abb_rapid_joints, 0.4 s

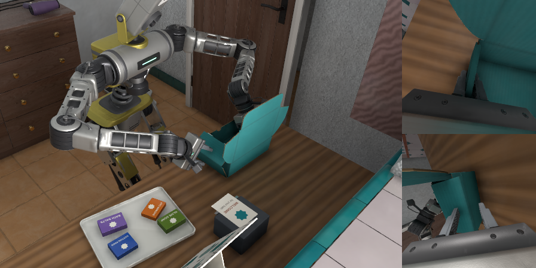R joints 89 57 -100 101 -51 44 -148, 470 -118 75, 12 76 -64, -10 -63 -77, 45. L joints 78 41 -88 107 -130 73 -116, 530 141 22, 54 -2 -84, -12 -99 -5, 14. Torso joints 331. Base. Camera 1043 -920 928, -47 64 -61, 79 61 3
T_ROB_R: MoveAbsJ [89.3,56.6,-99.6,100.7,-51.0,44.4,-147.7], vmax, fine, tool0;
T_ROB_R: g_MoveTo 45.4;
T_ROB_L: MoveAbsJ [78.0,40.7,-87.9,106.6,-130.4,73.5,-116.4], vmax, fine, tool0;
T_ROB_L: g_MoveTo 14.4;
Set_torso [330.8];
Set_base [0.0,0.0,0.0];

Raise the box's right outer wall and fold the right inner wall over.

T_ROB_R: MoveAbsJ [95.7,49.2,-104.1,100.4,-55.8,43.1,-137.3], vmax, fine, tool0;
T_ROB_R: g_MoveTo 51.4;
T_ROB_L: MoveAbsJ [76.8,40.6,-88.8,106.6,-133.4,72.8,-115.1], vmax, fine, tool0;
T_ROB_L: g_MoveTo 12.6;
Set_torso [329.9];
Set_base [-0.1,-0.1,0.0];
